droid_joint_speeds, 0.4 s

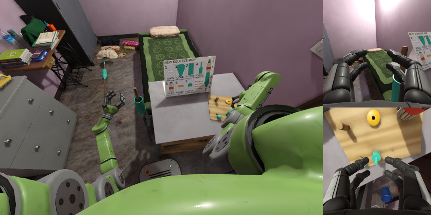R joints 56 16 49 40 132 131 -159, 369 -630 943, 0 -1 -100, -58 -82 0, 35, tips 18 -26 147, 18 26 146, -18 26 146, -18 -26 146. L joints 16 -4 7 82 -89 53 148, 625 171 990, 88 -46 12, -46 -89 -7, 45, tips 18 31 147, 18 -31 146, -18 -31 146, -18 31 146. Torso joints 770. Base. Camera 99 -17 1601, 50 -12 -86, -23 -97 0

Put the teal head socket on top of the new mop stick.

[0.00, 0.00, 0.00, 0.00, 0.00, 0.00, 0.00, 0.72, 0.000, 0.000, 0.000, 0.000, 0.000, 0.000, 0.000, 0.000, 0.000, 0.000, 0.000, 0.000, -0.09, 0.13, -0.05, -0.32, -0.51, 0.51, -0.03, 0.64, 0.000, 0.000, 0.000, 0.000, 0.000, 0.000, 0.000, 0.000, 0.000, 0.000, 0.000, 0.000, 0.000, 0.000, 0.000, 0.000]
